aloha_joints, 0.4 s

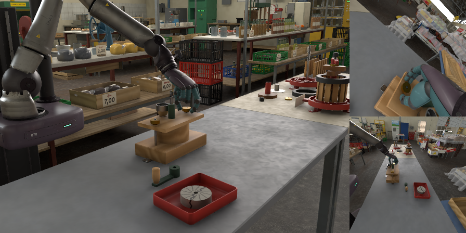R joints -81 30 -34 101 -22 29 66, 425 384 128, 1 1 -100, 100 10 1, 39, tips 15 20 124, 23 73 125, 6 73 125, -10 40 66, -21 39 59. Torso joints 597. Base. Camera 1155 -554 446, -62 74 -28, 77 64 -1
[-1.416, 0.527, -0.599, 1.761, -0.387, 0.504, 1.156, 0.40, 0.015, 0.020, 0.124, 0.023, 0.073, 0.125, 0.006, 0.073, 0.125, -0.010, 0.040, 0.066, -0.021, 0.039, 0.059, 0.597, 0.000, 0.000, 0.000]

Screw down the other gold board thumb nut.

[-0.840, 0.406, -0.049, 1.844, -0.166, 0.239, 0.269, 0.40, 0.015, 0.020, 0.124, 0.023, 0.074, 0.125, 0.006, 0.073, 0.125, -0.010, 0.040, 0.066, -0.021, 0.040, 0.059, 0.598, 0.000, 0.000, 0.000]
